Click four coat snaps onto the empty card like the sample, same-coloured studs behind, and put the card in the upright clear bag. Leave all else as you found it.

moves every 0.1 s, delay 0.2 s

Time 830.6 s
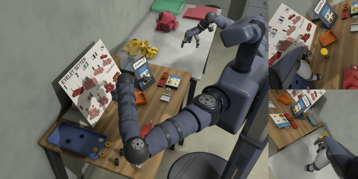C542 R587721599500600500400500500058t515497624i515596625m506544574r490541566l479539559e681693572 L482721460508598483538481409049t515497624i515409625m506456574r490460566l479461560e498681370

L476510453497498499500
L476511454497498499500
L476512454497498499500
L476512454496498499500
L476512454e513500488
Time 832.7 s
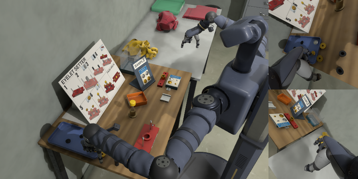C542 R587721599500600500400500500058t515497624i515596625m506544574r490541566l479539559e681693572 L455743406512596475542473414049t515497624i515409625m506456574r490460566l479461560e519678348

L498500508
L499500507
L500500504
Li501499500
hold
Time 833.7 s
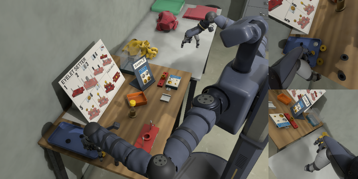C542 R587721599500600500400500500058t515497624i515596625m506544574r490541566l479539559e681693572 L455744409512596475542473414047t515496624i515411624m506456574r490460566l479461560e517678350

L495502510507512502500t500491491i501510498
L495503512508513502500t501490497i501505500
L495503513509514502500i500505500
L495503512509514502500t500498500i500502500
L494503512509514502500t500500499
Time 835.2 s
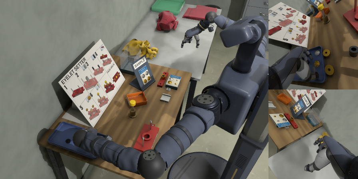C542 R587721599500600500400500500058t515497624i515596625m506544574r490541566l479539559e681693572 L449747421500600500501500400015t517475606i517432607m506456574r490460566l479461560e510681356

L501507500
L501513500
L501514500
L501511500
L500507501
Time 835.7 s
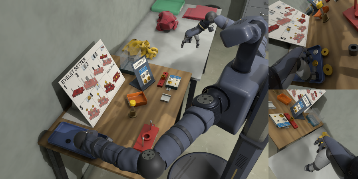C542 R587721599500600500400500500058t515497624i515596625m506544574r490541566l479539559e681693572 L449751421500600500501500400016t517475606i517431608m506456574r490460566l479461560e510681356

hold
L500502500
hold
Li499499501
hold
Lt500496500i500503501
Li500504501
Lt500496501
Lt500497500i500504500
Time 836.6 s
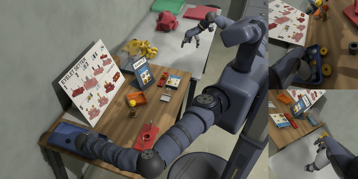C542 R587721599500600500400500500058t515497624i515596625m506544574r490541566l479539559e681693572 L449753421500600501501501400015t517474606i517432607m506456574r490460566l479461560e509682357

Lt500501500i500501500
Lt500499499i501503499m500500498r500500498l500500498
Lt500498499m500500497r500500497l501500497
L500499499t500497499i500504499m500500497
L500496499t500497499i500504499m500500497r500500497l501499497
L500491500t500497499m500500497r500500497
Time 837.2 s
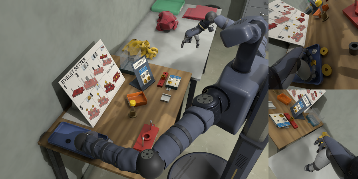C542 R587721599500600500400500500058t515497624i515596625m506544574r490541566l479539559e681693572 L449753421500600500501500400010t518471606i518436607m506456573r490460565l479461558e509682357

L501486502t500496499i501505499m500500497
L508484511t500495498i501505498m500500497r500499498l500499498
L517484521
L523480530t500493497i501507497m500500497r500499497l500500498
L527477536500499500500m500500497l500500498
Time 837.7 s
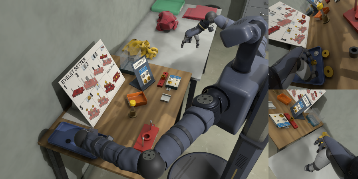C542 R587721599500600500400500500058t515497624i515596625m506544574r490541566l479539559e681693572 L451748423500600500501500400010t518471607i518436608m507456568r490460561l479460555e510681356

L528476539
L529476540500498499500m500499498r500499498l500499498
L529477540
L528477540
L527477540501499500500m500499499r499499499
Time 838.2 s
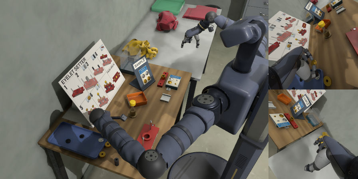C542 R587721599500600500400500500058t515497624i515596625m506544574r490541566l479539559e681693572 L465736442500600500503500400010t518471606i518436608m507456564r490459558l478459552e510680356

L527477540501498500500
Re500501500 L529480541e482498522
L531485541500499499500e480497526
L533490540500498500500e480498528
L536495539e480499530
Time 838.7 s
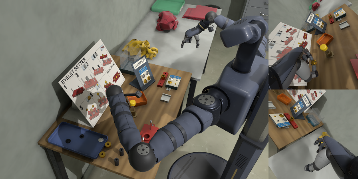C542 R587721599500600500400500500058t515497624i515596625m506544574r490541566l479539559e681693572 L480724464500600500505500400010t518471607i518436608m506454563r490458556l478459551e502681364

L538499538501498500500e481499533
L539503537e482499536
L540506536
L540507535500499499500
L541510533500498499500
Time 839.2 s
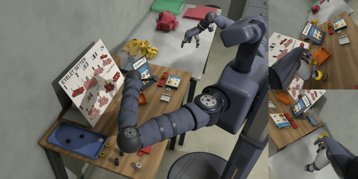C542 R587721599500600500400500500058t515497624i515596625m506544574r490541566l479539559e681693572 L499722485500600500508500400010t518471607i518436608m506454563r490458556l478459551e491680382

L541511533
L541512532501498500500e493503554
Re501497500 L541512532
L541513532500499500500
L541514532500498500500
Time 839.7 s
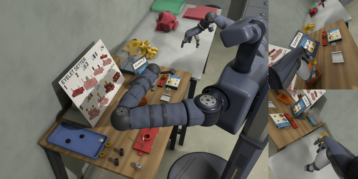C542 R587721599500600500400500500058t515497624i515596625m506544574r490541566l479539559e681694572 L519727502501600500510500400010t518471606i518436608m506454563r490458556l478459551e484682409

L541514531
L541514531
L540515531501499500500
L537515529e521512548
L530514523e519509537
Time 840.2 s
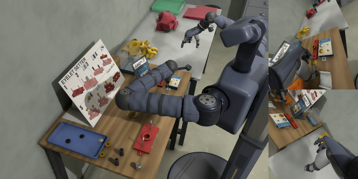C542 R587721599500600500400500500058t515497624i515596625m506544574r490541566l479539559e681693572 L543735521500600500513500401010t518471606i518436608m506454563r490458556l478459551e488687440

L522513517500500500500e515508526
L512512508
L504511502
L500507500
L499503500
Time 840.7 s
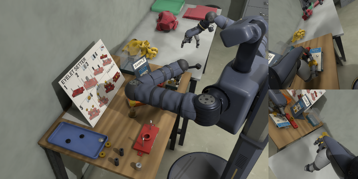C542 R587721599500600500400500500058t515497624i515596625m506544574r490541566l479539559e681693572 L557742533500600500514500401010t518471606i518436608m506454563r490458556l478459551e497693458

hold
hold
hold
L500502499
L500504498
L500506499
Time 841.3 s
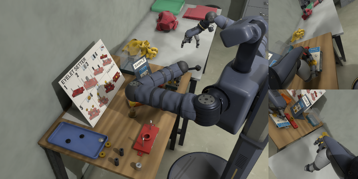C542 R587721599500600500400500500058t515497624i515596625m506544574r490541566l479539559e681693572 L557745533500600500514500401010t518471606i518436608m506454563r490458556l478459551e497694458

L500506500
L500506500
L500505500
hold
Lt501495499i502508496r500499499
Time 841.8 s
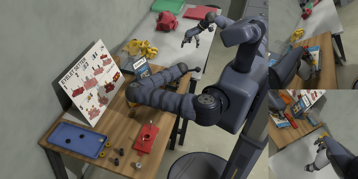C542 R587721599500600500400500500058t515497624i515596625m506544574r490541566l479539559e681693572 L557747533500600500514500401010t518470606i518436608m506454563r490458556l478459551e497696457

hold
hold
L500502499t500497500i501505498
L500501499t500499500i500501500
L501499499t499501500i499499500
L500495499t499503501i499497500
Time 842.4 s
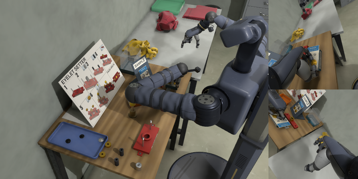C542 R587721599500600500400500500058t515497624i515596625m506544574r490541566l479539559e681693572 L557747533500600501514500401010t518470606i518436608m506454563r490457556l478459551e497696457

L500487500t499505500i499496500
L500480500t499508500i499492500m500501503r500502502l500501502
L500476500t498513504i498485504m500501505r500501503l501503503e498483502
L498475498t498516512i498480515m500500506r500502507l501502505
L488481490t499517517i499485516m500500506r500500505
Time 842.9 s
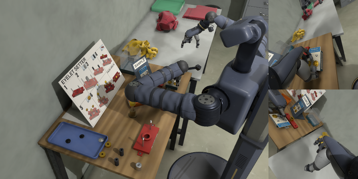C542 R587721599500600500400500500058t515497624i515596625m506544574r490541566l479539559e681693572 L557742532500600500514500401017t517475606i517431608m507455563r490457556l478459551e496693457

L476488481499499500500t501512514m500500505r500501503
L467491473498497499500t501505506i500498503m500501504r500500502l500500502
L462491469497496499500t500500501m500501503r500500502e482490457
L460491468496496499500t500501500r500500502l500500502e483488452
L460490468496496499500r500500502
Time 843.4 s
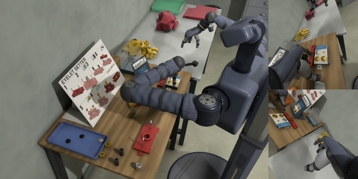C542 R587721599500600500400500500058t515497624i515596625m506544574r490541566l479539559e681693572 L548733525501600499516499401048t516496624i515411625m506456572r490459562l479461556e491687447

L460490468497496499500t499502500l501500502
L460490468497496499500
L459490468496496499500r500501501
L460490468496496499500
L460491468496495499500e503492454
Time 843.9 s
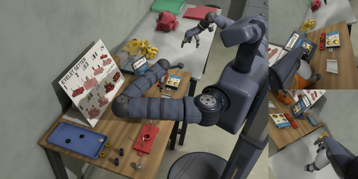C542 R587721599500600500400500500058t515497624i515596625m506544574r490541566l479539559e681693572 L527728507503600494523493403048t515497624i515410625m506456574r490459565l479461559e484683420

L460491467497495499500e506493455
L461493466497496499500e509495457
L462494465496496500500
L462495464496496500500
L463496464497496499500
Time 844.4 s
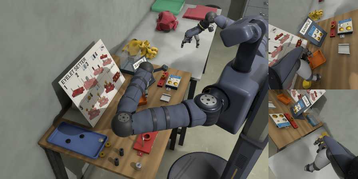C542 R587721599500600500400500500058t515497624i515596625m506544574r490541566l479539559e681692572 L505723489506599488531487406048t515497624i515410625m506456574r490460566l479461560e487679394

L465499462497496499500
L467502460496496499500
L470506458496495499500
L473509457496495499500
L476512456497496499500
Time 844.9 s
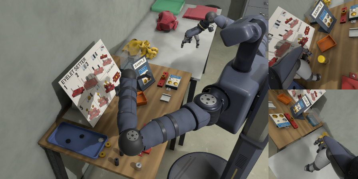C542 R587721599500600500400500500058t515497624i515596625m506544574r490541566l479539559e681692571 L486722468509598483538481409048t515497624i515410625m506456574r490460566l479461560e495679375

L477513455497496499500
L477513455496496500500
L477514455496496500500
L478516457498497499500e519502481
L480517459e518502484
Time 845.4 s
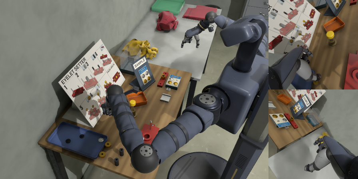C542 R587721599500600500400500500058t515497624i515596625m506544574r490541566l479539559e681692571 L473728444512597478545475414048t515497624i515410625m506456574r490460566l479461560e506679360

L484516467e513501488
L488515476e508499492
L494514488499500501500e503500497
L498511497e500500499
L501507501e499500500
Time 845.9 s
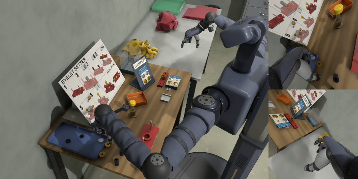C542 R587721599500600500400500500058t515497624i515596625m506544574r490541566l479539559e681693572 L464737424514596477546473416048t515497624i515410625m506456574r490460566l479461560e514680352

L500503501e499500500
Le499500500
hold
hold
L501505500
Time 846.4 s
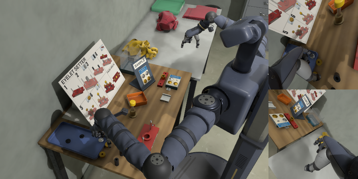C542 R587721599500600500400500500058t515497624i515596625m506544574r490541566l479539559e681693572 L463740423513596476547472416048t515497624i515410625m506456574r490460566l479461560e514680352

L501509500
L501510500
L499508500
L496505500
L493502500
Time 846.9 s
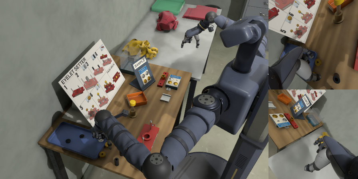C542 R587721599500600500400500500058t515497624i515596625m506544574r490541566l479539559e681693572 L463743424514596476547472416048t515497624i515410625m506456574r490460566l479461560e514680352

L492500499
L491500499
L491500499i500499500
L492500499i500498501
L492500500
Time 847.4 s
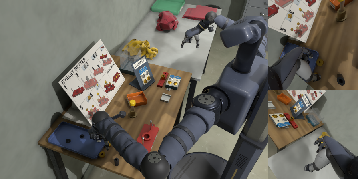C542 R587721599500600500400500500058t515497624i515596625m506544574r490541566l479539559e681693572 L460744423513596476547472416048t515497624i515411625m506456574r490460566l479461560e513680353

L492501500
L495501499
hold
hold
Li500499499
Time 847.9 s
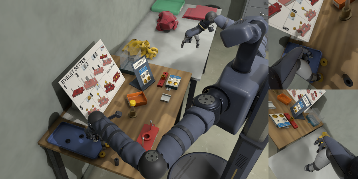C542 R587721599500600500400500500058t515497624i515596625m506544574r490541566l479539559e681693572 L456744423513596476547473416048t515497624i515410626m506456574r490460566l479461560e511680355

L500501500t500499499
L500497500t501494494i500507489
L500493501t501489486i501512483
L498495503503498501500t501489484i501511484
L494499506506495503500t500490488i501509491
L491502508507493505500t501489494i501510497
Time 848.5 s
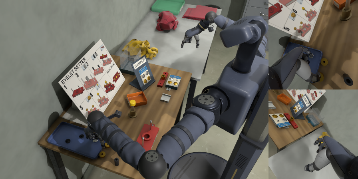C542 R587721599500600500400500500058t515497624i515596625m506544574r490541566l479539559e681693572 L456743423513596476547472416038t516490619i515418617m506456574r490460566l479461560e511680355

L489503509509493506500t500499500i500499500
L489503509510492507500t500497499i500503499m500500498r500500498l500500498
L490503509509492507500i500503500m500500501r500500501l500499500
L492503509508494505500m500500501r500500501l500500501
L494503507506496504500t501498500r500500501l500500501
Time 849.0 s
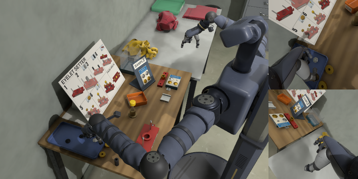C542 R587721599500600500400500500058t515497624i515596625m506544574r490541566l479539559e681693572 L451744428506599491558489420024t516480608i516426608m506456574r490460566l479461559e513680354

L496505503503497503500t500499500
L499508501t501496499i501503498m500500498r500500498l500500498
L500507500t500500499i500501500m499500500r500500499l501500500
L500504500t500499499i500503499m500500499l500500499
Lt500499501i499499501m500500501r500500501l500500501
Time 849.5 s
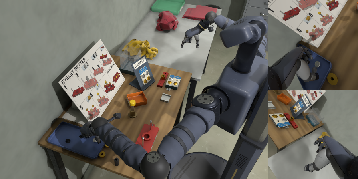C542 R587721599500600500400500500058t515497624i515596625m506544574r490541566l479539559e681693572 L448746431500600500565500424017t517476606i517432607m506456574r490460566l479461559e513680353

Lt500499501i500501500
L500500500i500498501
Li500499500
L500501500
L500506500
L500512501
L501513501
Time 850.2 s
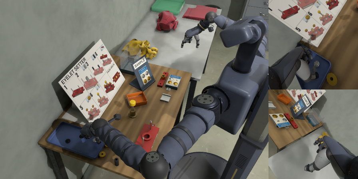C542 R587721599500600500400500500058t515497624i515596625m506544574r490541566l479539559e681693572 L447748431500600500565500424016t517475607i517432608m506456574r490460566l478461560e512680354

L500511500
L500507499
L500504500
hold
hold
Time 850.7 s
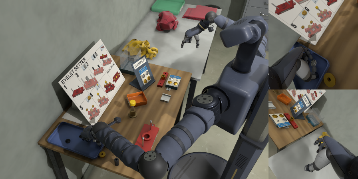C542 R587721599500600500400500500058t515497624i515596625m506544574r490541566l479539559e681693572 L447753431500600500565500424016t517475607i517432607m506456574r490460566l478461560e511681355

Lt501497500i500503501
Lt501495500i500504501
hold
Li500505500
Lt500502500i500500501
Lt500501499i501502499m500500499r500500499l501500499
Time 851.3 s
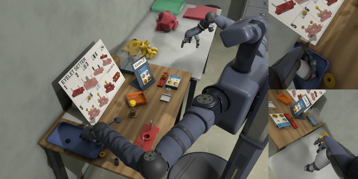C542 R587721599500600500400500500058t515497624i515596625m506544574r490541566l479539559e681693572 L447753432500600500565500424011t517471606i517435607m506456574r490460566l478461560e511681355

Lt500498499i501503499m500500497r500500497l501500498
L501500499l501500497
L501496499t500497499i500503499m500500497r500500497
L500491500t500497499i500504499m500500497r500500497l500500498
L500486502t500496499i500505499m500500497l500499498
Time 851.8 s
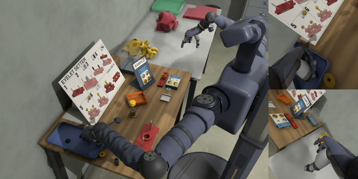C542 R587721599500600500400500500058t515497624i515596625m506544574r490541566l479539559e681693572 L448753431500600500565500424010t517471606i518436607m506456572r490460564l479461558e511681355

L507484510m500500497r500499498l500499498
L515483520500501500500t500495498i501506498m500500497r500499498l500499498
L522481530500502500500t500493497i501507497m500500497r500499497l500499498
L526478537500503500500
L528477540500503500500t501493497m500500497r500499497l500499498
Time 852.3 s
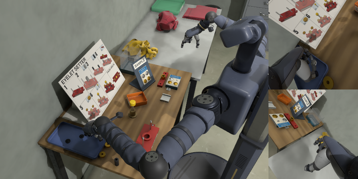C542 R587721599500600500400500500058t515497624i515596625m506544574r490541566l479539559e681693572 L451746436500600500564500423010t517471607i518437608m506456568r490459561l479460555e512680354

L529477540500503499500
L529477540500503499500
Re501500500 L529478540500503500500i501508497m500499499r499499499l500500499e482498521
L530480540500503500500
L531480540500503500500
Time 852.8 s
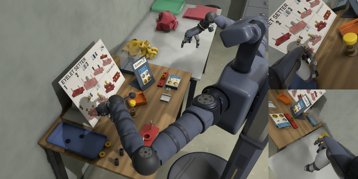C542 R587721599500600500400500500058t515497624i515596625m506544574r490541566l479539559e681693572 L466734457500600500560500420009t518471607i518437608m506456564r490458557l478459552e505682361

L533485539500504499500
L534488539501504500500
L537493538501503500500
L539496538500503500500e480498542
L540500537500503499500e483498545
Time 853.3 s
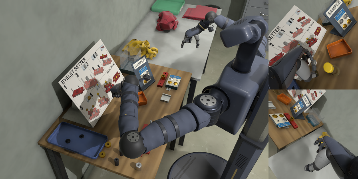C542 R587721599500600500400500500058t515497624i515596625m506544574r490541566l479539559e681693572 L483725478500600500555500416010t518471607i518437608m506455563r490458556l478459551e494681377

L541503535500503499500e486499547
L542505534500503500500e488500549
L542506533500503500500
L542508533500503500500
L542509532501503500500
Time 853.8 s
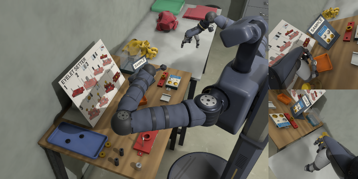C542 R587721599500600500400500500058t515497624i515596625m506544574r490541566l479539559e681693572 L504725498501600500550500414010t518471607i518437608m506455563r490458556l478459551e485680402

L542510532501504500500e503505553
L542511531500504500500e507503554
L543511531500503500500
L543511531500503500500
L542512531500503500500
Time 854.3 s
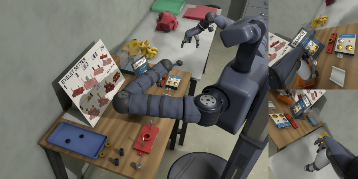C542 R587721599500600500400500500058t515497624i515596625m506544574r490541566l479539559e681693572 L527730516500600500545500411010t518471607i518437608m506455563r490458556l478459551e486682431

L542513531501503500500
L541513530e525509545
L539513528e527505542
L533513523
L524513517
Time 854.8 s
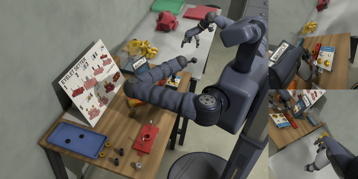C542 R587721599500600500400500500058t515497624i515596625m506544574r490541566l479539559e681693572 L550737533500600500540500409010t518471607i518437608m506455563r490458556l478459551e497688459

L513511509
L504511503t499493497i502508496r500499499
L500507500
L499503500
hold
